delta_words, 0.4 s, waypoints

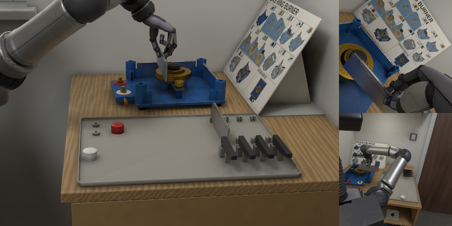R -11 396 1487, 1 100 0, 99 -1 17, 2, tips 12 31 104, 19 46 105, 5 46 106, -8 36 47. Base. Camera 549, 1 36 93, 100 -2 0

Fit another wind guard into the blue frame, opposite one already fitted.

R left 67 down 2 away 71 ccw 1 close 2t501513496i499494498m499494497r500500500 B500500500
